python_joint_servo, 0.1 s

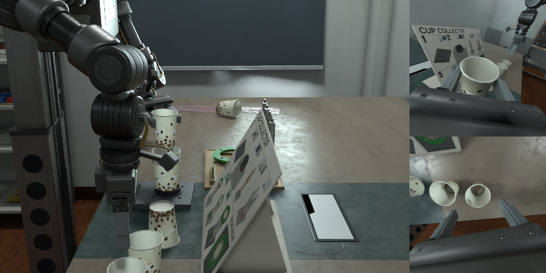R joints 75 95 -106 78 -61 7 -109, 238 -748 177, -1 0 -100, 6 -100 0, 90. L joints 24 -2 -98 98 30 -25 -164, 296 -273 227, 42 -90 -12, -91 -42 -3, 62. Torso joints 844. Base. Camera 352 -1556 625, 4 94 -33, 100 -4 -1
right.servo_j([1.307, 1.663, -1.846, 1.359, -1.059, 0.128, -1.905])
right.gripper.move(0.090)
left.servo_j([0.424, -0.035, -1.711, 1.712, 0.526, -0.442, -2.856])
left.gripper.move(0.062)
torso.move(0.844)
base.move(0.000, 0.000, 0.000)

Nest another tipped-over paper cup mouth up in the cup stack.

left.servo_j([0.423, -0.034, -1.713, 1.703, 0.525, -0.433, -2.853])
left.gripper.move(0.061)
